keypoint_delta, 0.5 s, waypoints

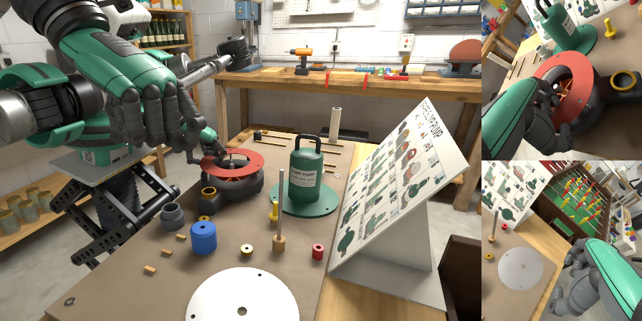R -101 129 294, -1 100 0, 94 1 -34, 25, tips 16 19 106, 17 75 107, 6 43 74, -10 40 66, -21 39 60. L -106 347 697, 2 100 2, -100 3 -9, 19, tips 17 -23 106, 17 -70 108, 6 -44 69, -10 -41 61, -22 -40 55. Base. Camera 1254, -1 43 90, 100 3 0

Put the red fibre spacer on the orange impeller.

R500500500496499502504499499t500501500i500500500m500500500r500500500l500500500 L500520499515499502485500500t500498499i501504499m500500500r500500500l500500500 B500500500
